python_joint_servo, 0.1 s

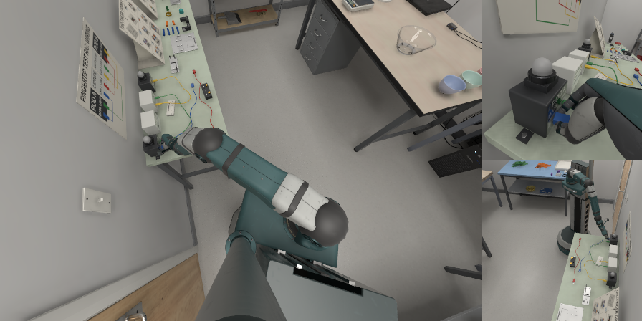R joints -71 79 68 -19 46, 269 712 44, -29 49 -82, 81 58 6, 1, tips 9 41 121, 15 68 126, 7 45 63. Torso joints 788. Base. Camera -3 188 894, 35 10 -93, 27 -96 0
arm.servo_j([-1.241, 1.387, 1.179, -0.330, 0.808])
arm.gripper.move(0.001)
arm.move_thumb(0.009, 0.041, 0.121)
arm.move_index(0.015, 0.068, 0.126)
arm.move_middle(0.007, 0.045, 0.063)
torso.move(0.788)
base.move(0.000, 0.000, 0.000)

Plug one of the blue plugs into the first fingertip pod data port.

arm.servo_j([-1.254, 1.387, 1.190, -0.342, 0.811])
arm.gripper.move(0.000)
arm.move_thumb(0.018, 0.064, 0.110)
arm.move_index(0.021, 0.031, 0.110)
